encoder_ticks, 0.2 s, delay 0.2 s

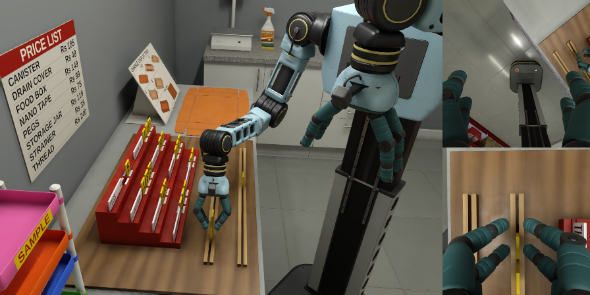R joints 5 14 -8 96 26 -79 59, 493 -197 95, 30 25 -92, 64 -77 0, 16, tips 19 -16 131, 19 16 131, -19 16 131, -19 -16 131. L joints 118 25 -104 70 -65 97 -46, 539 135 491, 0 0 -100, 0 -100 0, 112, tips 19 66 131, 19 -66 131, -19 -66 131, -19 66 131. Torso joints 906. Base. Camera 1027 304 774, -64 -57 -51, -68 73 4
2107,2203,1953,3136,2344,1154,2722,16,19,-16,131,19,16,131,-19,16,131,-19,-16,131,3395,2328,868,2848,1303,3157,1527,112,19,66,131,19,-66,131,-19,-66,131,-19,66,131,906,0,0,2048

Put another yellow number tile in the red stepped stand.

2106,2204,1954,3133,2345,1158,2719,16,19,-16,131,19,16,131,-19,17,131,-19,-16,131,3395,2328,868,2848,1303,3157,1527,112,19,66,131,19,-66,131,-19,-66,131,-19,66,131,906,0,0,2048
